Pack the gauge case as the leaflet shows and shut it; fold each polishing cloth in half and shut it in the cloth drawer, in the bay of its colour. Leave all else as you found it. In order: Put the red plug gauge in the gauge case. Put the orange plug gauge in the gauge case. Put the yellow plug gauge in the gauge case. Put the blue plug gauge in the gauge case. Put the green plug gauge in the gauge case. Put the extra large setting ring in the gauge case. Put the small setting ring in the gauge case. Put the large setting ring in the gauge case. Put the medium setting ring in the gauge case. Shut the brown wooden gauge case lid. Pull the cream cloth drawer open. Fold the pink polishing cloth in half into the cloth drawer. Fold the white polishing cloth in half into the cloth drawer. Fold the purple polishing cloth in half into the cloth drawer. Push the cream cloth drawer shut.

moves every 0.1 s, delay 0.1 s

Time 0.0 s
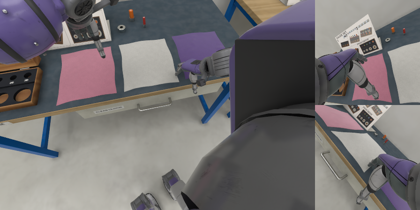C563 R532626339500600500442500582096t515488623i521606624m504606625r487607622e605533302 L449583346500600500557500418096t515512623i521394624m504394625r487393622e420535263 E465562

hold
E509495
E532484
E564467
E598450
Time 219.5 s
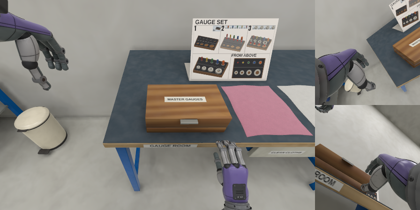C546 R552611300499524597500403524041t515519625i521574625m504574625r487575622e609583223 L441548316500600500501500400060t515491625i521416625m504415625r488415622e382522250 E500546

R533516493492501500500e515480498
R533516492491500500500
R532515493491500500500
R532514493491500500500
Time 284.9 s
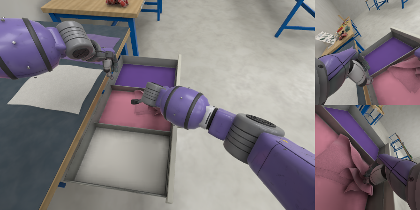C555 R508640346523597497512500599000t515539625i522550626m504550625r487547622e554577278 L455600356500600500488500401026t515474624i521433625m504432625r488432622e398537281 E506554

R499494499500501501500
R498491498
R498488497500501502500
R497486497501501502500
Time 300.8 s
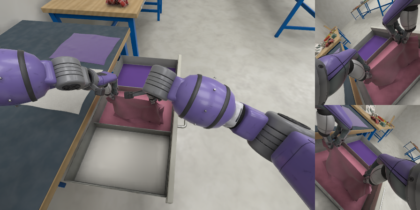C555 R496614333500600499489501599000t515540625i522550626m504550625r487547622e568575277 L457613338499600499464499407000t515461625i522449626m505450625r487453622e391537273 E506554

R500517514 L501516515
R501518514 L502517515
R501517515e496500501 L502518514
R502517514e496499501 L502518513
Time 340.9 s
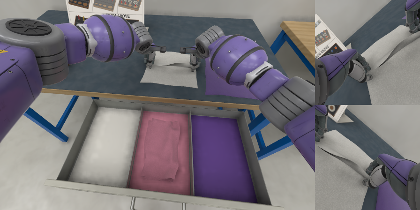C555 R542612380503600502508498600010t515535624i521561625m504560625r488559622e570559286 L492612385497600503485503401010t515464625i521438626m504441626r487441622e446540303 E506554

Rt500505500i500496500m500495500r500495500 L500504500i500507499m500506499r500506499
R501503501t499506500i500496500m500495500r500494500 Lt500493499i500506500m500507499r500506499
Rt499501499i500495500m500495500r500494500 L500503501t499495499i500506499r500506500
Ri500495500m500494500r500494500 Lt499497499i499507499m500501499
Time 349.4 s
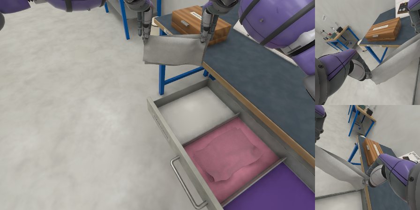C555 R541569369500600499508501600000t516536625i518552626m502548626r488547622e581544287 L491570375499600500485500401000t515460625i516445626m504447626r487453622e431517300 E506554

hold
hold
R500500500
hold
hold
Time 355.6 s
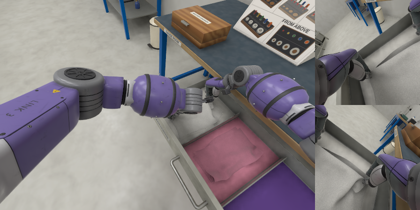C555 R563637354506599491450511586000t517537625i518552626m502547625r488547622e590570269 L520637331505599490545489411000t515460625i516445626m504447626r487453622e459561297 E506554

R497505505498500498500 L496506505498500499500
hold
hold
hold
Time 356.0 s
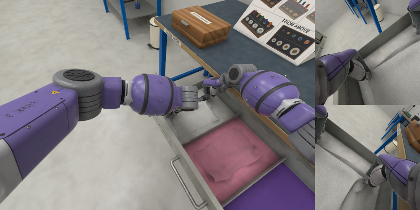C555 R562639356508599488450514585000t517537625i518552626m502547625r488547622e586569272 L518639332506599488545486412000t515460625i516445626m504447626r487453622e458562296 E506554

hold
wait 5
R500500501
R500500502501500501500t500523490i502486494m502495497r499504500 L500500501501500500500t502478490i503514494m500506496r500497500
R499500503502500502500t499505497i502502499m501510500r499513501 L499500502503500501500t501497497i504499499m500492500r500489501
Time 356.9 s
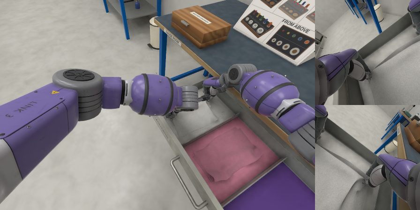C555 R562639356507599488450514586000t518537625i518552626m502547625r488547622e586570272 L518639332506599488545487412000t515460625i516445626m504447626r487453622e458562297 E506554

R498500503504500503500t497486500i502518500m500520501r499523502 L498500503504499502500t500517500i502483500m500484500r500479501
R497499504505500503500t497480500i501523499m500525500r500523501 L498499504505499502500t499524500i502483500m500481500r500478500
R498499505505500503500t498479501i501521500m501519500r501514499 L498499505505500503500t499524501i502482500m500486500r501486499
R498499505505501503500t499490500i500510500m501511500r501508498 L498499505505500503500t499512500i501491500m500491500r500491499
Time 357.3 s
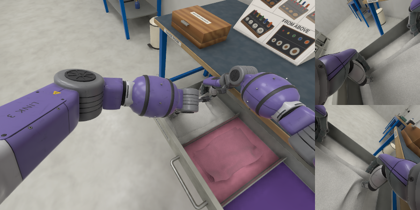C555 R561638358503600494450507586032t515523625i521571626m503569626r487571623e587571271 L517639334503600494546493411031t516476624i520430626m504430626r487431622e459562296 E506554

R498500504504501503500r501505499 L498499504505500502500t500503500m500495500r500494499
R499500504503500502500 L499500503504500501500
R499500502502500501500i500499500 L499500502r500498500
hold
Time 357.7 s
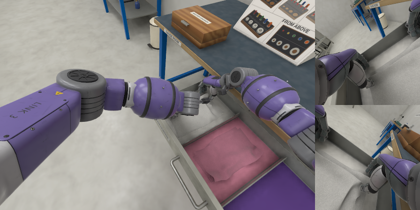C555 R560638360500600499450501587045t515517624i521577626m504576626r488577622e587572270 L517639336501600501546500411044t515483624i521423626m504424626r487424621e460562296 E506554

hold
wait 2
R501497501 L500496500
R501493501 L500492500
R500488500 L500489500
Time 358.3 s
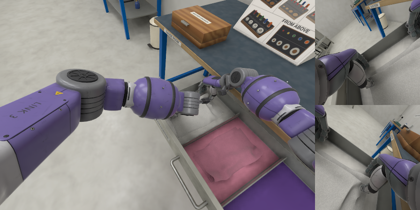C555 R560638360500600499450500587044t515517624i521576626m504576626r488577622e587572270 L516638336501600501546500411044t515483624i521423626m504424626r487423622e459562296 E506554

R500486500500499500500 L499486500
R501484500 L500484500e498489505
R500483500 L500482501
R500482500 L500480500
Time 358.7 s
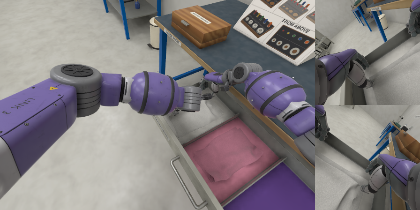C555 R561632360500600500450500586044t515517624i521576626m504576626r488577622e589570270 L516632336501600501546500411044t515483624i521423626m504424626r487423622e458559298 E506554

R501480499 L500479501499500501500
R500476500 L500477501
R500477500e509489500 L500477500
R500485500 L499485500
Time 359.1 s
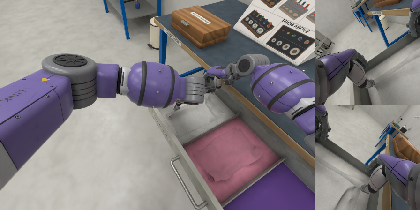C555 R561623360500600500450500586044t515517624i521576626m504576626r488577622e593567269 L516623336500600500546500411044t515483624i521423626m504424626r487423622e457554300 E506554

hold
L500500500
hold
R500499500i500501500 L501499500t500501500r500499500
R500496500 L500496500
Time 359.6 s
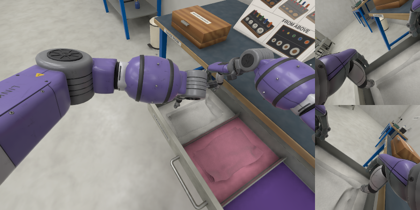C555 R561620360500600500450500586044t515517624i521576626m504576626r488577622e594565269 L516619336500600500546500411044t515483624i521423626m504424626r487423622e456552300 E506554

R500491500 L500491500
R500482499 L500482499e497488503
R499473499 L499474500500501500500e496484505
R498470501501501500500 L497471505500502500500e493483505
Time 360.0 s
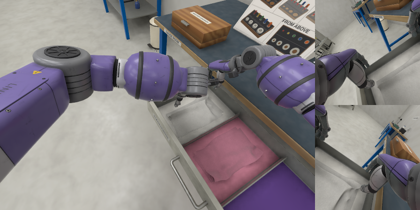C555 R561616360500600499450500586045t515517624i521577626m504576626r488577622e595564269 L516615336500600500546500411045t515483624i521423626m504424626r487423622e455550301 E506554

R496474503500504500500 L494474510500504500500e490484504
R492478508501508500500 L489478519500508501500
R488486510501511500500 L484486527500512501500
R487490510500513499500 L482490532501513501500
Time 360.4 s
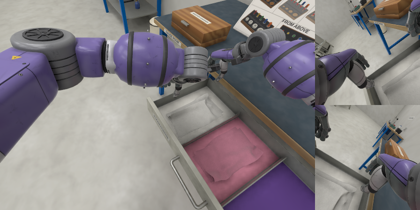C555 R559604362500600501455499589045t515517624i521577626m504576626r488577622e596560271 L514604341499600500539500408045t515483624i521423626m504424626r487423622e450543303 E506554

R486491511500514499500 L482491534501514500500
R486491511501514499500 L482492534501514500500
R486491512501514499500 L482491535501514501500e483490499
R486491512501514499500 L482492535501514501500e486490499
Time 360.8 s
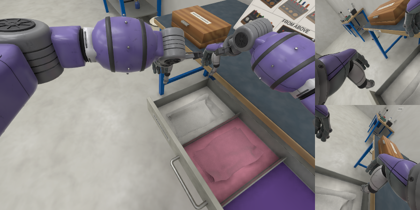C555 R553600366501600501474499597045t515517624i521577626m504576626r488577622e592559275 L506600355498600501520501402045t515483624i521423626m504424626r487423622e441539303 E506554

R486492511501513500500 L482492535500514500500e487493498
R486492512501513500500 L481492535501514500500e489495498
R486493511501513499500 L483493533501513500500
R487493510501512499500 L484493532501512500500
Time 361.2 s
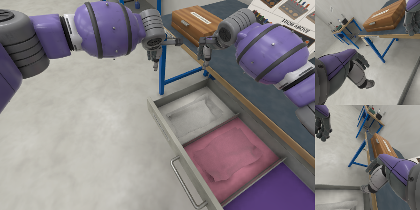C555 R547596371502600502494498600045t515517624i521577626m504576626r488577622e584558280 L498596370498600502498502400045t515483624i521423626m504424626r487423622e437536302 E506554

R489495508501510499500 L486494527501511500500
R492496506501508499500 L490496519501508501500
R495497504500505499500 L493497512501504501500
R499498502500502500500 L497499505500502500500
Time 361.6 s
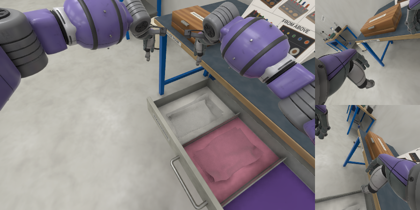C555 R542594375503600503510497599045t515517624i521577626m504576626r488577622e577556285 L492594382497600503483503402045t515483624i521423626m504424626r487423622e437536302 E506554

hold
R500500500
hold
L500500500 B500500499
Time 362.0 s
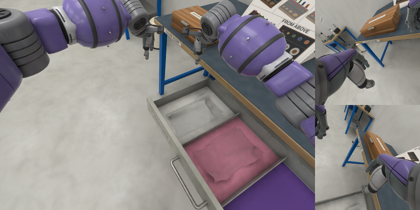C555 R542593375503600503512497599045t515517624i521577626m504576626r488577622e576556285 L491594383497600503481503402045t515483624i521423626m504424626r487423622e437536302 E506554

B500499495
B500497487
B499494477
B499491466
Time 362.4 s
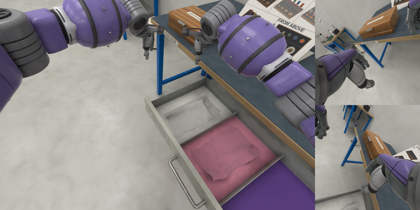C555 R542593375503600503512497599045t515517624i521577626m504576626r488577622e575556286 L491594383497600503481503402045t515483624i521423626m504424626r487423622e436536302 E506554

B498488457
B498486450
B497485443
B497484437
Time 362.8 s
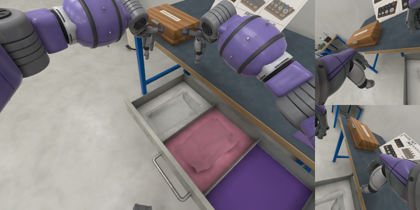C555 R542593375503600503512497599045t515517624i521577626m504576626r488577622e574556287 L491594383497600503481502402045t515483624i521423626m504424626r487423622e434536301 E506554

B497482430
B496481425
B496480422
B496479420
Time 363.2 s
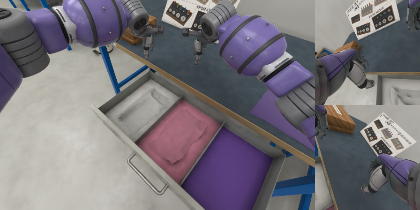C555 R542594375503600503512497599045t515517624i521577626m504576626r488577622e572556287 L491594383497600503481502402045t515483624i521423626m504424626r487423622e433536300 E506554

B496479420
B496479420
B496480422
B496481425
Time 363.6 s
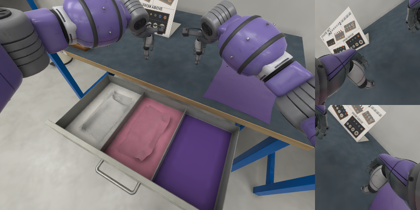C555 R542594375503600503512497599045t515517624i521577626m504576626r488577622e573556287 L491594383497600503481502402045t515483624i521423626m504424626r487423622e433536300 E506554

B496481428
B497482432
B498484440
B498486445
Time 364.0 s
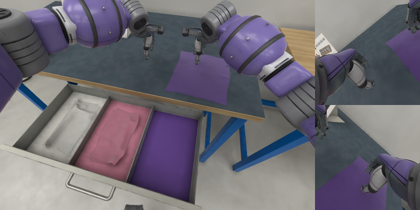C555 R542593375503600503512497599045t515517624i521577626m504576626r488577622e573556287 L491594383497600503481502402045t515483624i521423626m504424626r487423622e433536301 E506554

B498488453
B498490462
B499493471
B499495481
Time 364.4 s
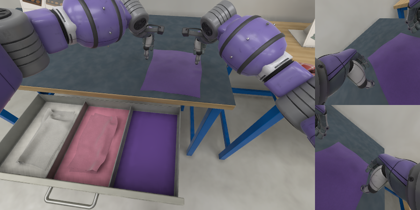C555 R542593375503600503512497599045t515517624i521577626m504576626r488577622e575556286 L491594383497600503481502402045t515483624i521423626m504424626r487423622e435536302 E506554

B500498491
hold
hold
hold
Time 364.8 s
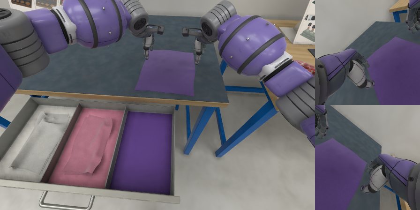C555 R542594375503600503512497599045t515517624i521577626m504576626r488577622e576556285 L491594383497600503481503402045t515483624i521423626m504424626r487423622e437536302 E506554

hold
R500502500 L500502500
R499505501 L499505500
R498510501 L498509500
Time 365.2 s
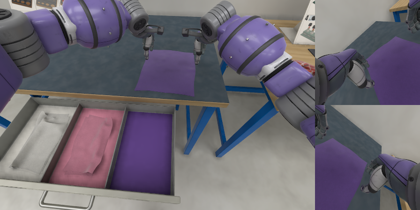C555 R542594375503600503512497599045t515517624i521577626m504576626r488577622e576556285 L491594383497600503481503402045t515483624i521423626m504424626r487423622e437536302 E506554

R497514501 L497513501
R497517501500499500500 L497516501500499500500
R497519501 L497517501
R496519501 L497519500500499500500
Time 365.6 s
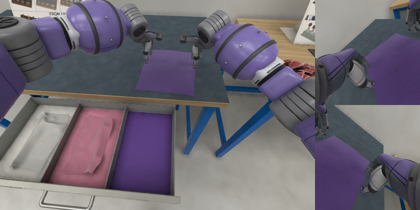C555 R541600376503600503511497599045t515517624i521577626m504576626r488577622e574558285 L490600383497600503481503402045t515483624i521423626m504424626r487423622e437539302 E506554

R496519502 L497519500
R496518502500499500500 L497517500
R497516502 L497515500
R498510501 L499510500
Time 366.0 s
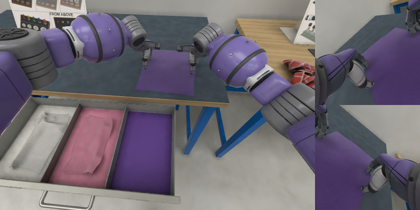C555 R539608377503600502510497599045t515517624i521577626m504576626r488577622e572561284 L488608383497600503482502402045t515483624i521423626m504424626r487423622e438543301 E506554

R499506500 L499507500500499500500
R500503500
L500501500
hold
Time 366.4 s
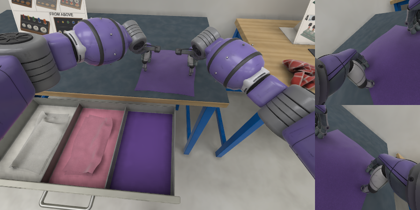C555 R539611377503600503510497599045t515517624i521577626m504576626r488577622e570562284 L488610383497600503483502401045t515483624i521423626m504424626r487423622e438545301 E506554

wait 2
R500501500 L500501500
R500502500 L500503500
R500503500 L500503500
R500504500 L500503500
R500504500 L499503500
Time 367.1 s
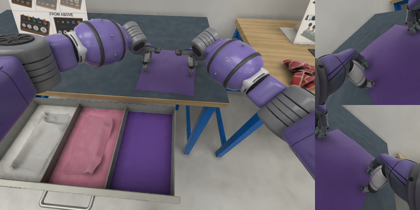C555 R539611377503600503510497599045t515517624i521577626m504576626r488577622e570563284 L488611383497600503483502401045t515483624i521423626m504424626r487423622e439545301 E506554

R501504500499500500500 L499504500
Rt501500500 L500504501
L500505501
hold
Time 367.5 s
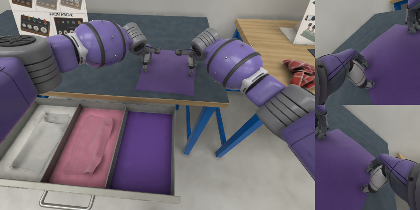C555 R539612377503600502510498599045t515517624i521577626m504576626r488577622e570562285 L488612384497600503483503401045t515484624i521423626m504424626r487423622e439546301 E506554

hold
R500504500t500505500i500493499m500494499r500494500 Lt500494500i500506500m500506500r500506500
Rt500511500i500488499r500489500 Lt500489500i500511500m500511500r500511500
Ri500494500m500494500r500494500 L499504500t500493499i500504499m500502499r500506500
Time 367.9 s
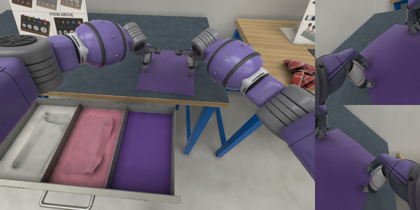C555 R539612377503600502510498599040t515518624i521573625m504573625r488574622e570562285 L488612384497600503483502401042t515483624i521425626m504427626r487426622e439546301 E506554

Rt501500500i500496500m500495500r500494500 Lt502479496i500510497m500504498r500505500
Ri500498500m500495500 Lt503468491i500515495m500507497r500504500
Rt501509498i500496499m500499499r500495500 Lt503468490i500516496
R501504501t502523495i500491497m501497498 Li500511497m500507498r500504500
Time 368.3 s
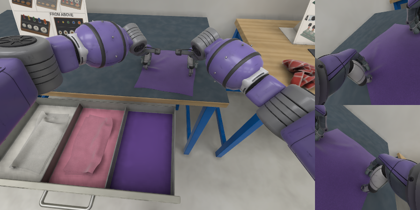C555 R539612377503600502510498599034t514518624i521567625m504567625r488566622e570562285 L488612383497600503483502401007t517460620i521441622m504435623r487434622e439546301 E506554

Rt503534491i500486496m501495498 Lt501491497i500507498m500506499r500505500
Rt504532490i500487496m500494498 Lt500496499i500506499m500503500
Rt502517494i500491498m500494499r500497500 Lt500499501i500504500m500501501r500504500
Rt501504499i500496499r500496500 Lt499503503i500502501m500500502r500504500
